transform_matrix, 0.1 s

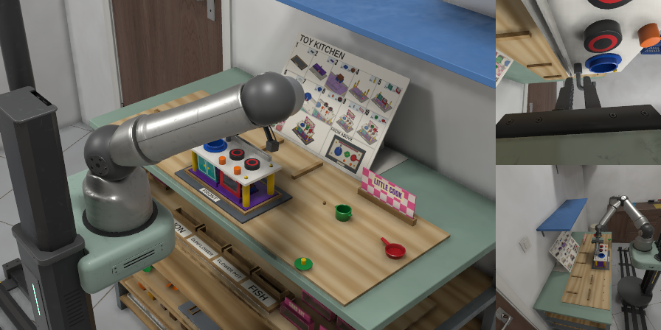R 448 108 154, 2 75 -66, -100 2 -1, 15. Base. Camera -540 -1154 1094, 53 65 -55, 77 -64 0
matrix: -0.001 -1.000 0.022 0.448 -0.664 0.017 0.747 0.108 -0.747 -0.013 -0.664 0.154; gripper: 0.015
base: 0.000 0.000 0.000

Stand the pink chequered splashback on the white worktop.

matrix: 0.003 -1.000 0.019 0.452 -0.674 0.012 0.739 0.086 -0.739 -0.014 -0.673 0.168; gripper: 0.044
